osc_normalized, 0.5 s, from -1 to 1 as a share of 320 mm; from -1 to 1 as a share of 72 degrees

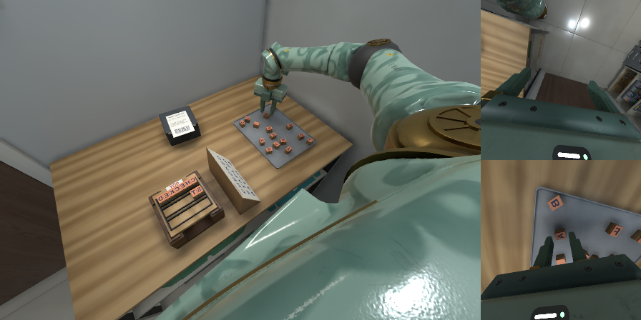R 511 -512 44, 0 0 -100, -93 -38 0, 31. L 334 461 348, 0 0 -100, 0 100 0, 110. Base. Head -40 56. Camera 129 -46 560, 43 -36 -83, -65 -76 0

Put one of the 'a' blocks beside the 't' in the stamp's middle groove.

[-0.002, 0.008, -0.048, 0.000, 0.000, 0.000, 0.44, 0.000, 0.000, 0.000, 0.000, 0.000, 0.000, -1.00, 0.000, 0.000, 0.000, 0.000, 0.000]
